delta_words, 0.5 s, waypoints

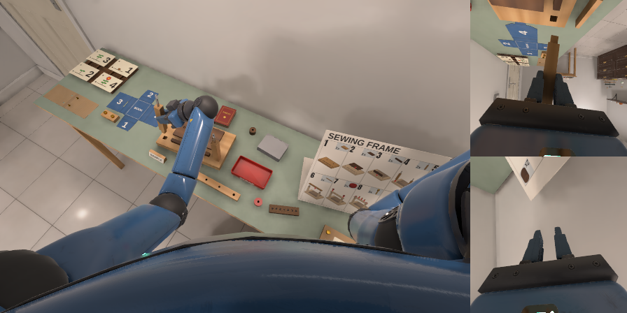R 644 462 281, 65 65 40, -53 0 85, 26. L -264 645 495, -79 55 27, -39 -11 -91, 23. Base. Camera 828, 0 89 46, 100 0 0

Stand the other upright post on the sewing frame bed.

R right 7 near 7 tipaway 8 cw 7 tipleft 7 open 20 L left 14 down 25 away 3 close 10
